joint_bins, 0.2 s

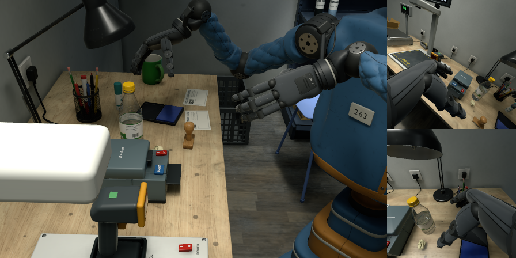R joints -4 52 54 124 54 -93 68, 412 -563 199, 51 33 -79, 50 -87 -4, 94, tips 17 -9 123, 29 102 125, 6 102 125, -18 102 121. L joints 101 7 -81 116 -140 73 -40, 429 -188 275, 6 -82 -58, -100 -7 0, 94, tips 17 9 123, 29 -101 125, 6 -102 125, -17 -101 121. Torso joints 325. Camera 1076 269 673, -60 -60 -53, -72 70 2

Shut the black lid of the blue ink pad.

143 124 122 127 122 119 122 251 128 128 128 128 128 128 128 128 128 128 128 128 124 128 131 126 128 129 124 249 128 128 128 128 128 128 128 128 128 128 128 128 131
